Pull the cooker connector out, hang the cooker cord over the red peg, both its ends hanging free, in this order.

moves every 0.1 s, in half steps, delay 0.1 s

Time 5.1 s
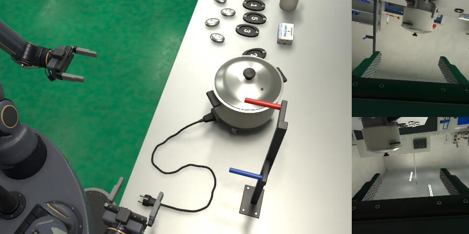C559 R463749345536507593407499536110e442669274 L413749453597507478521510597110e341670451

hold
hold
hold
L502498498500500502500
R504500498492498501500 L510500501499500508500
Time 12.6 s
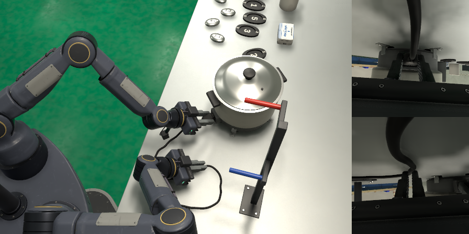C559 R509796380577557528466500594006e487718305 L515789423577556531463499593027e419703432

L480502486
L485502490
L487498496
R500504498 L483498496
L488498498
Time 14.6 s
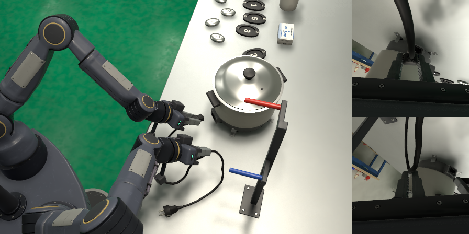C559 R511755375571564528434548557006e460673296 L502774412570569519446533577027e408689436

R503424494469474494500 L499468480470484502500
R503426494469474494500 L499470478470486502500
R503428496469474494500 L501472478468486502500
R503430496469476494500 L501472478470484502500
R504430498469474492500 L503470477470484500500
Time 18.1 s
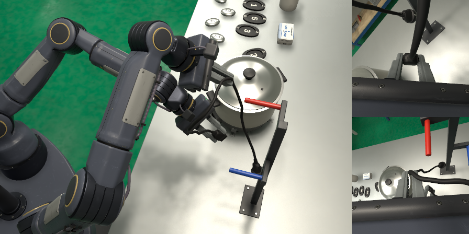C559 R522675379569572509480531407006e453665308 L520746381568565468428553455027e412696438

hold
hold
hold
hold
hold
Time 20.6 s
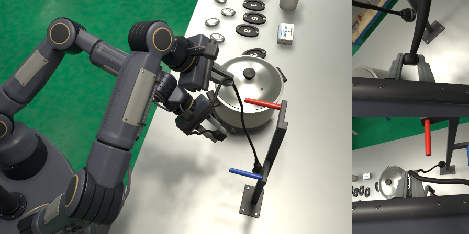C559 R522675379569572509480531407006e453665308 L520746381568566468428553455027e412696438

hold
hold
hold
hold
hold
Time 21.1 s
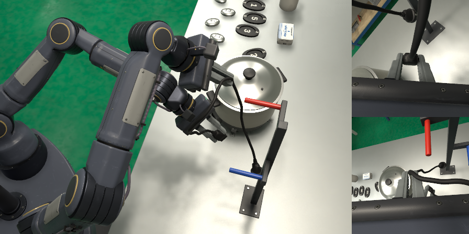C559 R522675379569572509480531407006e453665308 L520746381568566468428553455027e412696438

hold
hold
hold
hold
hold
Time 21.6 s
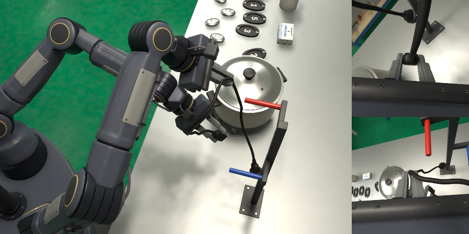C559 R522675379569572509480531407006e453665308 L520746381568566468428553455027e412696438

hold
hold
hold
hold
hold
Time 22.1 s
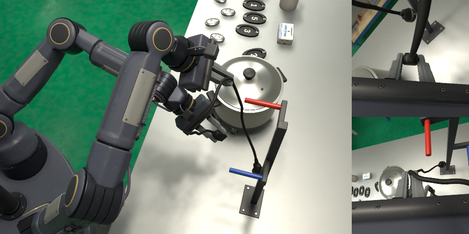C559 R522675379569572509480531407006e453665308 L520746381568566468428553455027e412696438

hold
hold
hold
hold
hold
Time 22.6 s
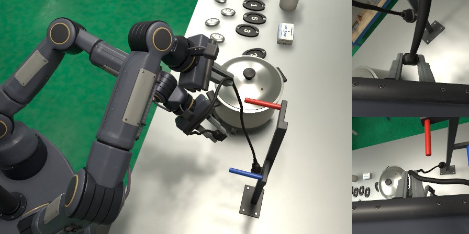C559 R522675379569572509480531407006e453665308 L520746381568566468428553455027e412696438

hold
hold
hold
R515498494496502500500 L521500489
R537498489492504501500 L544504480
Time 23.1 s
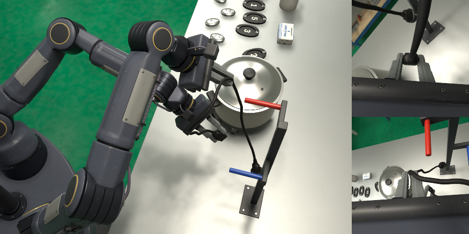C559 R522675379569572509480531407006e453665308 L520746381568565468428553455027e412696438

R559502485488504501500 L567508469
R570502481488506501500 L577512468
R574502479486508502500 L569532471
R570508479482510502500 L552560477
R543526489476510503500 L531586488
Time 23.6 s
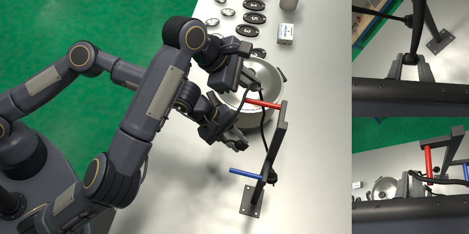C559 R541676374567574496473519406006e460672322 L538753373568566468428552455027e426710424

R516542496472512503500 L515602494
R498538498474510501500 L506606497
R496526499482508500500 L502604498
R494514499490504501500 L500586498
L500564500
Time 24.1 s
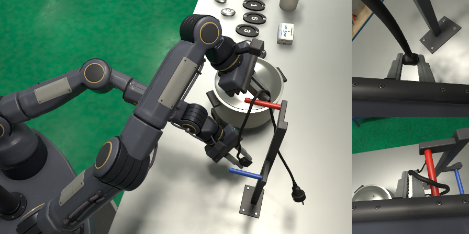C559 R543684373565573478466503406006e462675329 L541776372568565468428553455027e429722422

L499550504
L499542506
R501504506 L499530504
hold
hold
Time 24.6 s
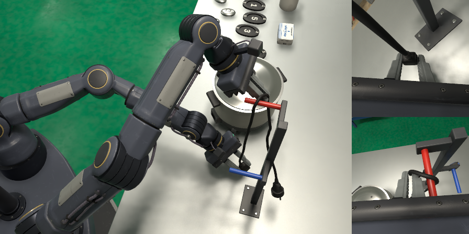C559 R542684372565573477465502406006e462676330 L541784372569564467429553454027e430728421

hold
hold
hold
hold
hold
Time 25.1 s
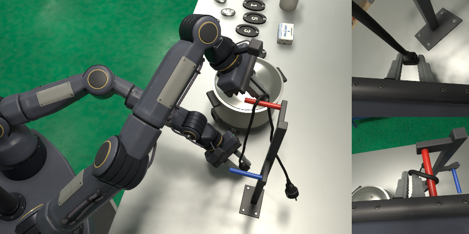C559 R543684372565573477465502406006e462676330 L541784372569564467429553454027e430728421

hold
hold
hold
hold
hold
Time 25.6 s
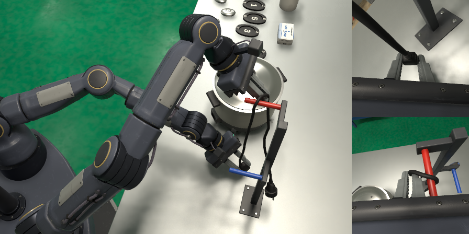C559 R543684372564573477465502406006e462676330 L541784372569564467429553454027e430728421

hold
hold
hold
hold
hold
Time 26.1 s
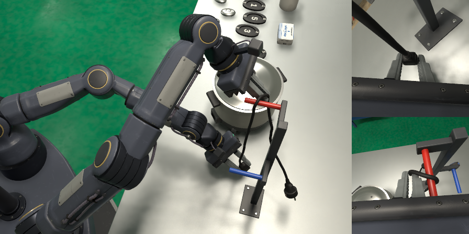C559 R543684372564573477465502406006e462676330 L541784372569564467429553454027e430728421

hold
hold
hold
hold
hold
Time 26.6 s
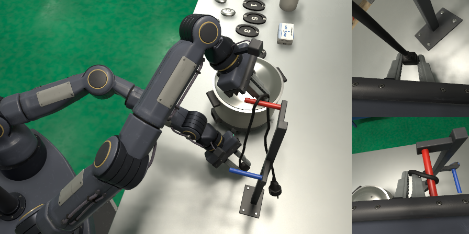C559 R543684372564573477465502406006e462676330 L541784372569564467429553454027e430728421

hold
hold
hold
hold
hold
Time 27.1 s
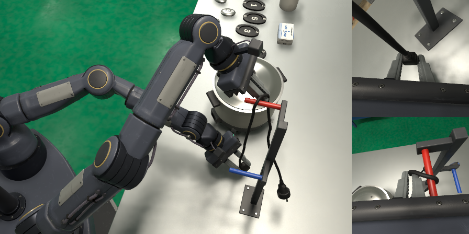C559 R543684372564573477465502406006e462676330 L541784372569564467429553454027e430728421

hold
hold
hold
hold
hold
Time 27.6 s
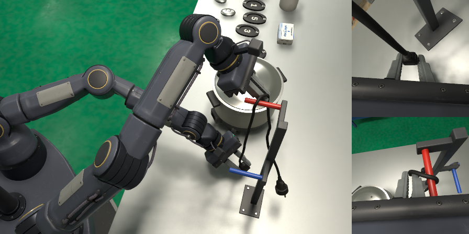C559 R543684372564573477465502406006e462676330 L541784372569564467429553454027e430728421

hold
hold
hold
hold
hold
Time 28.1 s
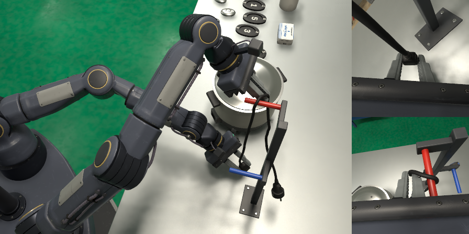C559 R543684372564573477465502406006e462676330 L541784372569565467429553454027e430728421

hold
hold
hold
hold
hold
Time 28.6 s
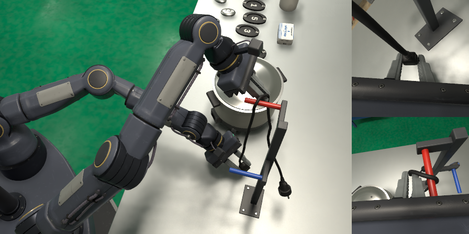C559 R543684372564573477465502406006e462676330 L541784372569565467429553454027e430728421

hold
hold
hold
hold
hold
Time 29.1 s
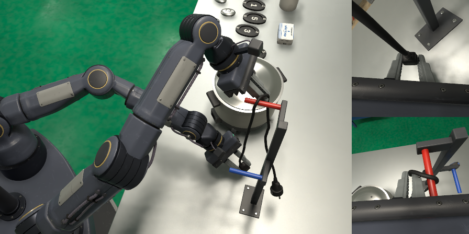C559 R543684372564573477465502406006e462676330 L541784372569565467429553454027e430728421

hold
hold
hold
hold
hold
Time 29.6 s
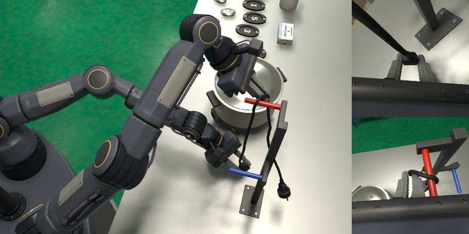C559 R543684372564573477465502406006e462676330 L541784372569565467429553454027e430728421

hold
hold
hold
hold
hold
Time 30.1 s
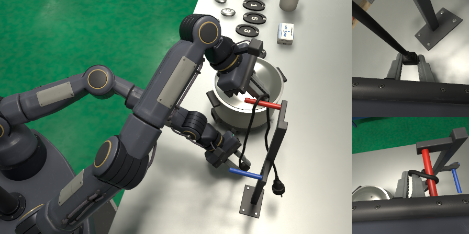C559 R543684372564573477465502406006e462676330 L541784372569565467429553454027e430728421

hold
hold
hold
hold
hold
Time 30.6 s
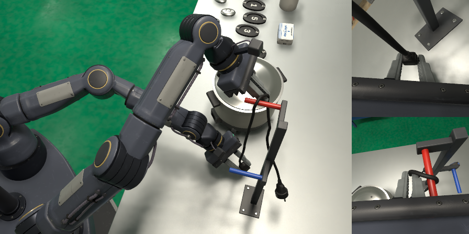C559 R543684372564573477465502406006e462676330 L541784372569565467429553454027e430728421

hold
hold
hold
hold
hold
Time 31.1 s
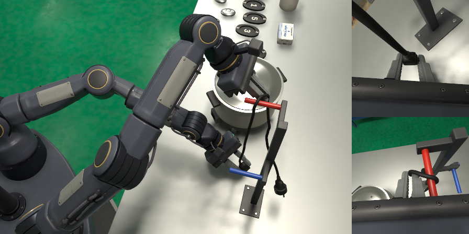C559 R543684372564573477465502406006e462676330 L541784372569565467429553454027e430728421

hold
hold
hold
hold
hold
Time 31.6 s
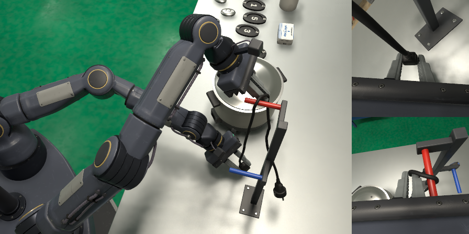C559 R543684372564573477465502406006e462676330 L541784372569565467429553454027e430728421

hold
hold
hold
hold
hold
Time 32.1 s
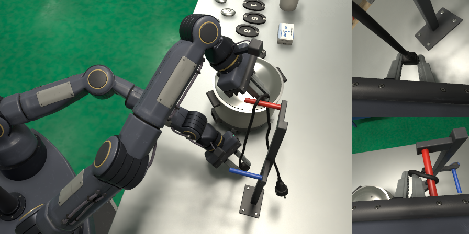C559 R543684372564573477465502406006e462676330 L541784372569565467429553454027e430728421

hold
hold
hold
hold
hold
